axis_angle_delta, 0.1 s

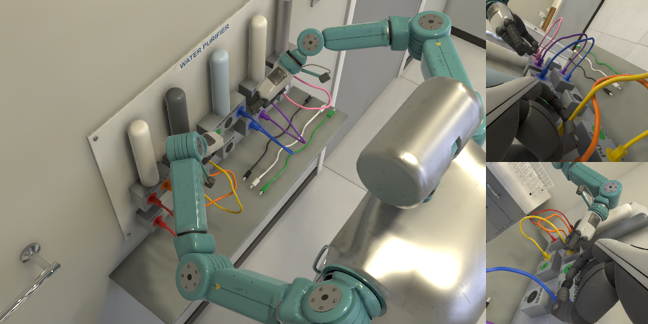R 500 -203 1179, 28 17 -94, 11 97 20, 7, tips 18 31 106, 18 63 108, 7 43 74. L 532 -15 1132, 28 0 -96, -2 100 0, 0, tips 19 -38 106, 19 -53 108, 6 -45 62. Base. Camera -44 585 2273, 35 -47 -81, -80 -61 0

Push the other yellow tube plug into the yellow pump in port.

right position: 0.2 0.0 -0.1; rotation: 0.01 1.00 0.05 0.1; gripper: 0.7; thumb: 0.0 -0.1 0.0; index: 0.0 0.0 0.0
left position: 1.5 0.4 0.2; rotation: -0.11 0.59 0.80 1.9; thumb: 0.1 -1.5 -0.9; index: 0.3 1.4 -1.0; middle: 0.0 0.1 0.1
base: 0.0 0.0 0.0
